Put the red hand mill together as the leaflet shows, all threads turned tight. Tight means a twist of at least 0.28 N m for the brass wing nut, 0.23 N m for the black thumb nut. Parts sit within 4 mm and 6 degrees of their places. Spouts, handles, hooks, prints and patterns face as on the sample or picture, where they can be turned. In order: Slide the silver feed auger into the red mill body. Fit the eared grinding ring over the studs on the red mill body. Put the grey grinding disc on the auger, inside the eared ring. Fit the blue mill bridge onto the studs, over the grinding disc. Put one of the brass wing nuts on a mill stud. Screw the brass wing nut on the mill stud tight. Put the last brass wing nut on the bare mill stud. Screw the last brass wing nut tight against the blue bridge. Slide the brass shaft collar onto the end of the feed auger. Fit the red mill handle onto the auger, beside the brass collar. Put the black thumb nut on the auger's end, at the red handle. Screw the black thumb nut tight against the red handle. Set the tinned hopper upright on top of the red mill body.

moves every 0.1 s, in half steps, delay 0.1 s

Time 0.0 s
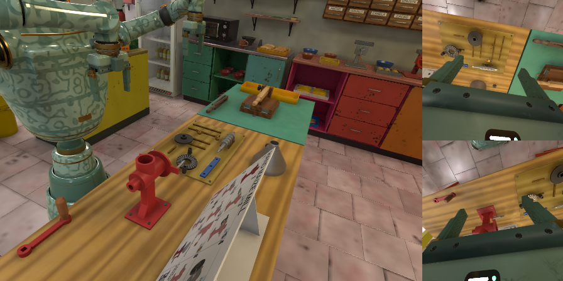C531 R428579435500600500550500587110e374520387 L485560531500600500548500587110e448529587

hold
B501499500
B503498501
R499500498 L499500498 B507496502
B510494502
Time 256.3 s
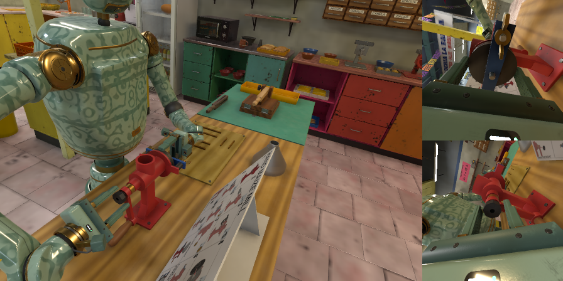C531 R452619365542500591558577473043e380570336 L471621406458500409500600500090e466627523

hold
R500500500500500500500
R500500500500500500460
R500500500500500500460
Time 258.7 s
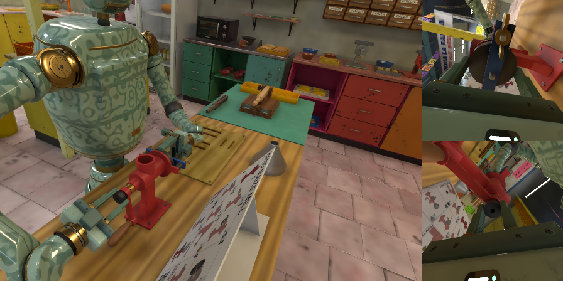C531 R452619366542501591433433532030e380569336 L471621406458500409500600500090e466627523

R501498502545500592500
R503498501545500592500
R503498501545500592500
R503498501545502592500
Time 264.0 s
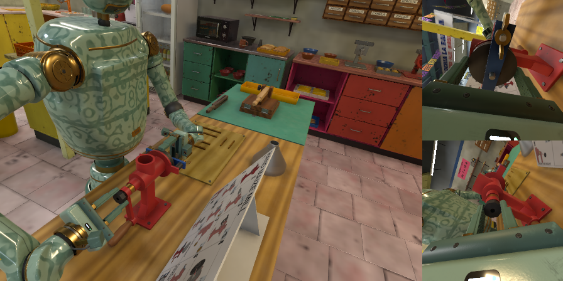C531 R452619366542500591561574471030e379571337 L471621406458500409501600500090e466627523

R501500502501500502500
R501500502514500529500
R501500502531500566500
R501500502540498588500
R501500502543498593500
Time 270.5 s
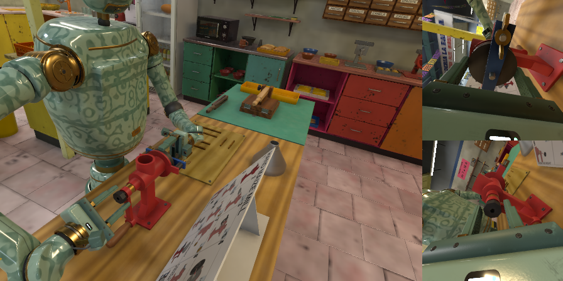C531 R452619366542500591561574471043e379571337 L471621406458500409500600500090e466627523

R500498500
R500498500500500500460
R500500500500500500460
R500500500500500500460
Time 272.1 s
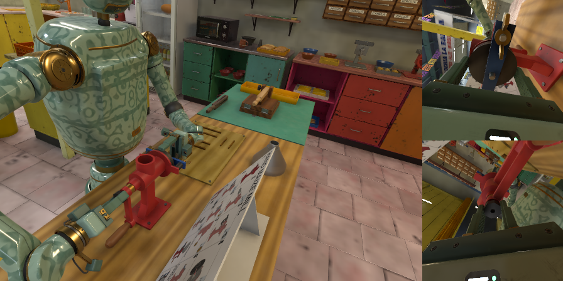C531 R452619366542501591424555535030e380570336 L471621406458500409500600500090e466627523

R500498500545500592500
R500496500545500592500
R500496500545500592500
R500496500540500581500
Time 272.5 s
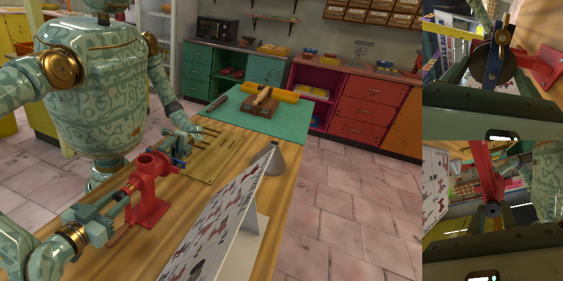C531 R452619366542501591411480542030e380570336 L471621406458500409500600500090e466627523

R500498500525500546500
hold
hold
R500498500509500513500
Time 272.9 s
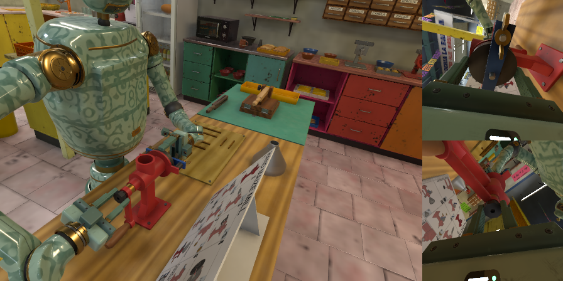C531 R452619366542501591418458538030e380570336 L471621406458500409500600500090e466627523

R500498500516500528500
R500498500517500534500
R500498500517500534500
R502498499517500534500
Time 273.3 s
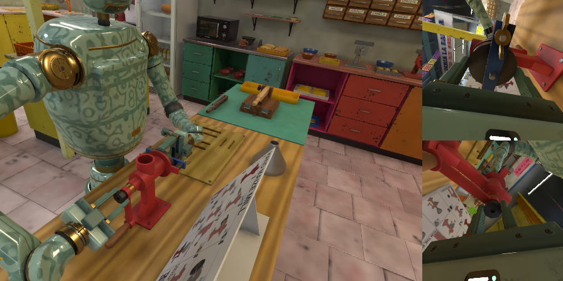C531 R452619366542501591431436533030e380570336 L471621406458500409500600500090e466627523

R502498499517500534500
R502498499517500534500
R500498500517500534500
R500498500517500534500
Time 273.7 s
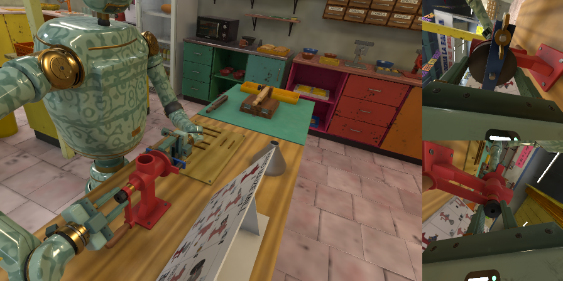C531 R452619366542501591451416524030e380570336 L471621406458500409500600500090e466627523

R502498499517500534500
R502498499517500534500
R500498500517502534500
R500498500517500534500
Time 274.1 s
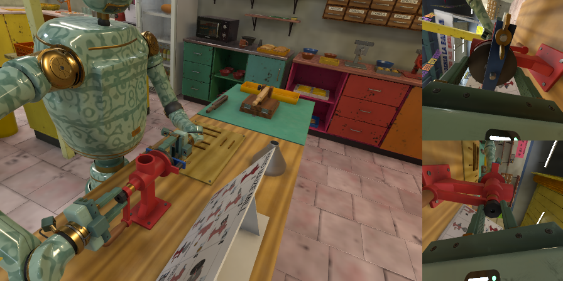C531 R452619366542501591475404513030e380569336 L471621406458500409500600500090e466627523

R503500501516500532500
R503500501513500525500
R500500500495500489500 L500500500500500500500
hold
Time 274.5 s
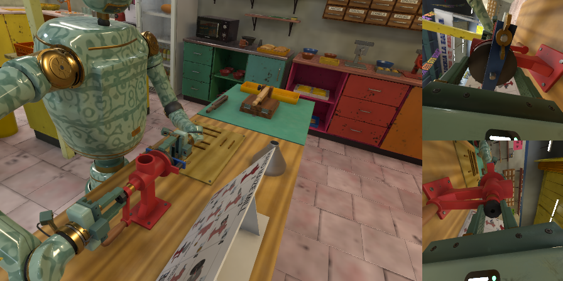C531 R452619366542501591485401508030e380570336 L471621406458500409499600500090e466627523

hold
hold
hold
R500498500505500511500
R500498500509500521500
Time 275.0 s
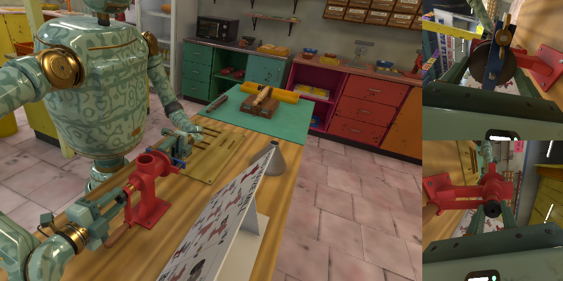C531 R452619366542501591485401508030e380569336 L471621406458500409499600500090e466627523

hold
R500500500502500503500
hold
hold
R500500500503500508500
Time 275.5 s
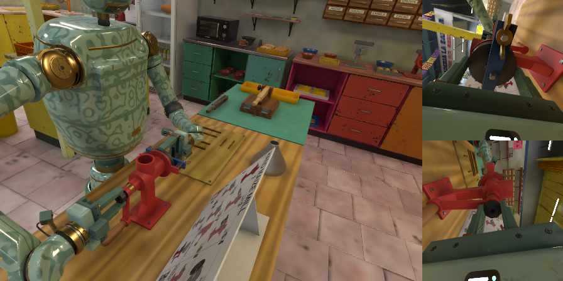C531 R452619366542501591491401505030e380569336 L471621406458500409499600500090e466627523

R500500500505500511500
R500500500504500509500
hold
hold
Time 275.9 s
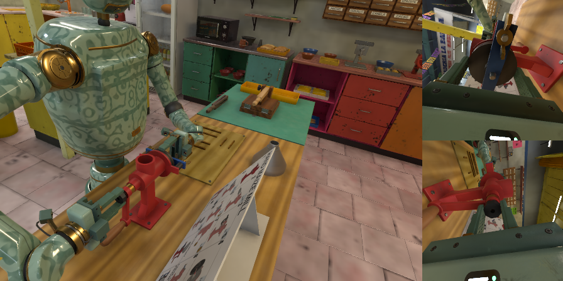C531 R452619366542501591495400503030e380569336 L471621406458500409498600501090e466627523

R500500500498500497500 L499500498500500500500
R500500500496500491500 L499500498501500502500
R500500500494500487500 L499500498
R501498502493500485500
hold
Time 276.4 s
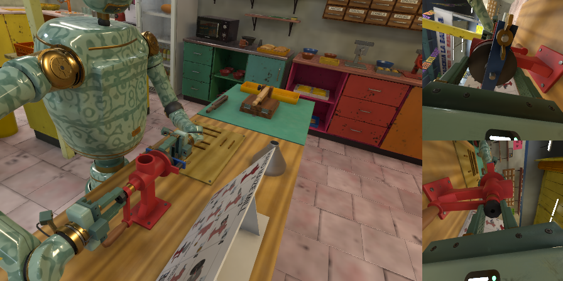C531 R452619366542501591489401506030e380569336 L471621406458500409498600501090e466627523

R501498502 L499498498
hold
hold
R501498502500500500524 L499498498501500502520
hold
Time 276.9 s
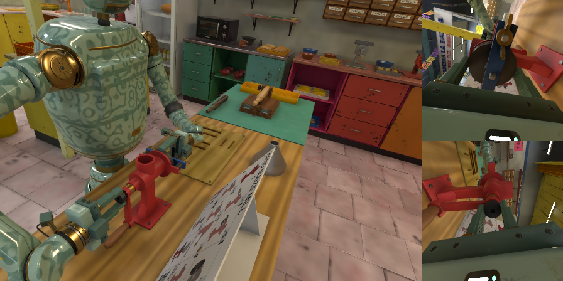C531 R452619366542501591486401507045e380569336 L471621406458500409497600502092e467627523

hold
hold
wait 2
R495500492 L505500511
R491500482 L511500524
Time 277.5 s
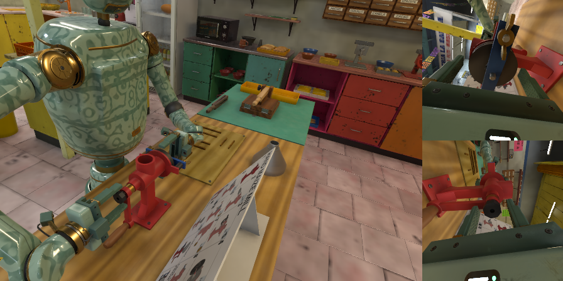C531 R452619366542501591485401507054e380569336 L471621406458500409497600502110e467627523

R486500471 L518498543
R483500463 L525500558
R485500469 L534500564501500497500
R490498480 L543500560506498494460
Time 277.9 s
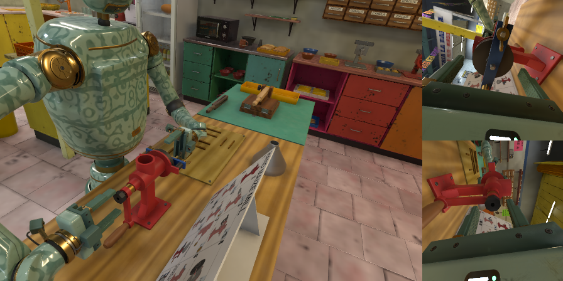C531 R449619359542501591486401508054e380570336 L476621416459501409497600502110e468626533

R494498490 L556502550514496489460
L565504539521494484477
R500500500 L574504533524494482500
L578504533528494480500
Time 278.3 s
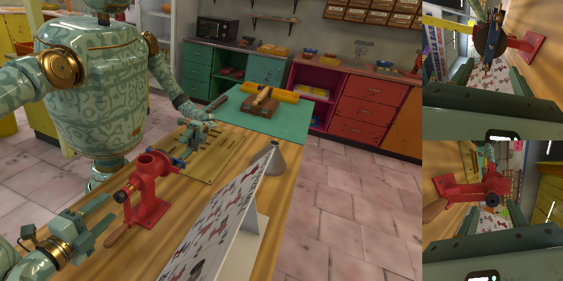C531 R448619357542501591486401508054e380570336 L489621427463515409507599514066e478619541

L580504532528494477500
L580502532528494477500
L580504532529494479500
L582504535531494478500
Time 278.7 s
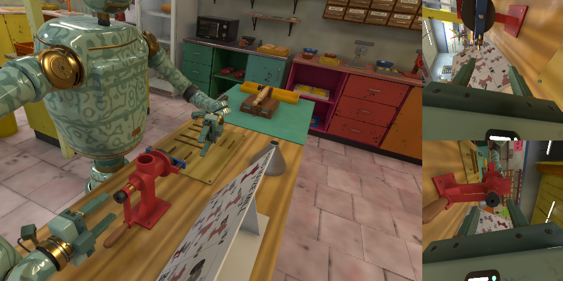C531 R448619357542501591486401508054e380570336 L507622434471540413521591535066e489607545

L579504535531496478500
L579502535529496479500
L581502534529496479500
L582502535531496478500
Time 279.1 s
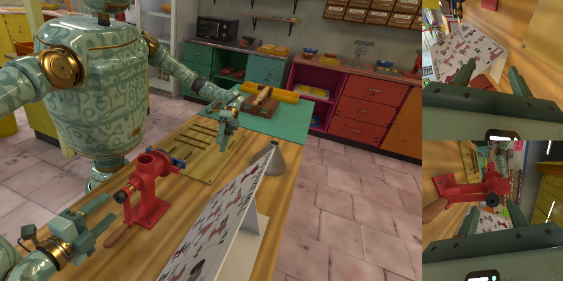C531 R448619357542501591486401508054e380570336 L525623442482562424533577555066e498596544

L580502536532496479500
L580500536530496481500
L582500535530498481500
L583500537532498479500
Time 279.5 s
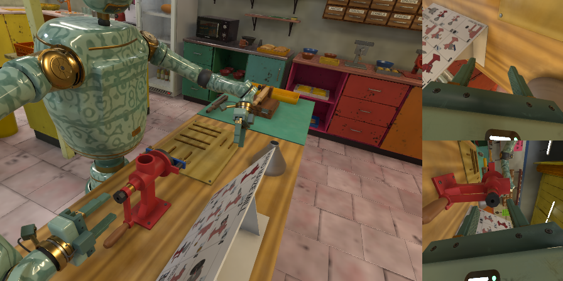C531 R448619357542501591486401508054e380570336 L543623450495580440542556572066e504587539

L581498538532498479500
L580498536532498479500
L581500538533498481500
L583498537533498481500
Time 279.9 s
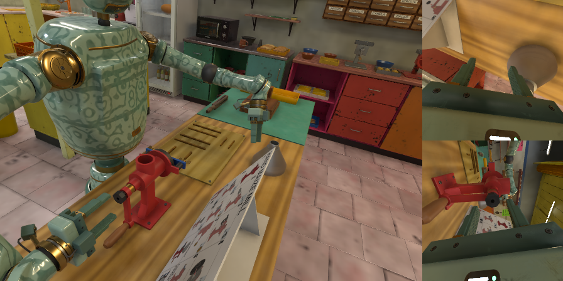C531 R448619357542501591486401508054e380570336 L561623458508592461547531583066e508578530

L579498535531498482500
L571496533528498484500
L552496526523498488500
L534498516515500490500
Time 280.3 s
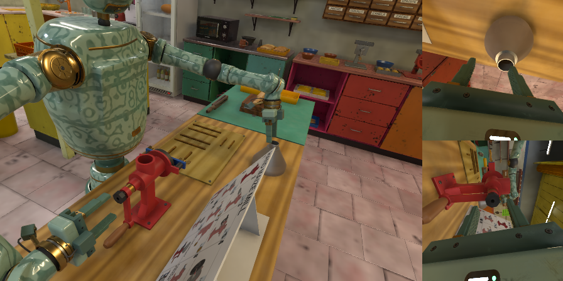C531 R448619357542501591486401508054e380570336 L578622466519597483548506587066e509570517

L516500506
hold
hold
hold
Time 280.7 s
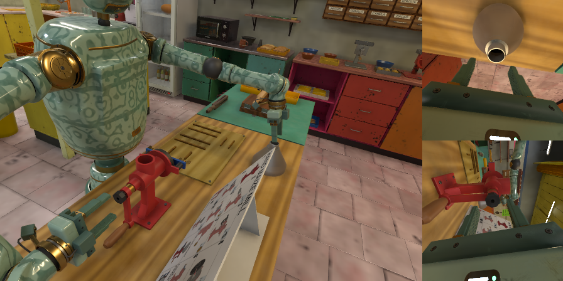C531 R448619357542501591486401508054e380570336 L581622468522597487549501587066e509569514

hold
hold
L499508503
L499516506502500499500
L500526507
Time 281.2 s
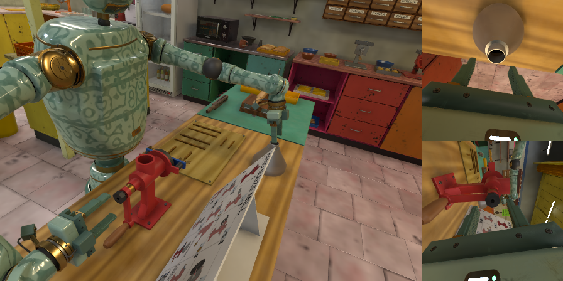C531 R448619357542501591486401508054e380570336 L581624468522597488549500587066e509570515

L500532507499500498500
L499532506
L498528504
L498520501
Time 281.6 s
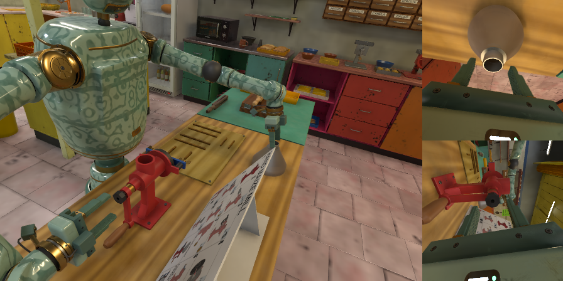C531 R448619357542501591486401508054e380570336 L581631469523597487549500587066e508574516

L500512500
hold
hold
L500498500500500500460
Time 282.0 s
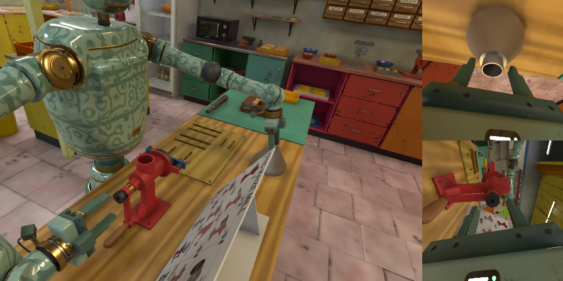C531 R448619357542501591486401508054e380570336 L581633469523597487549500587066e508575515

L500498500500500500460
L497498499500500500460
L498500501500500500490
L498500501500500500490
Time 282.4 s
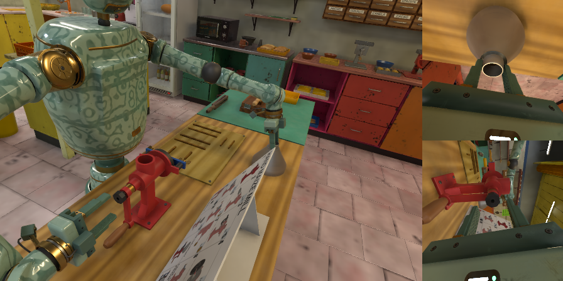C531 R448619357542501591486401508054e380570336 L581633469523597487549500587040e508575515

L500500500500500500490
hold
hold
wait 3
R499486503500500500479 L498490501
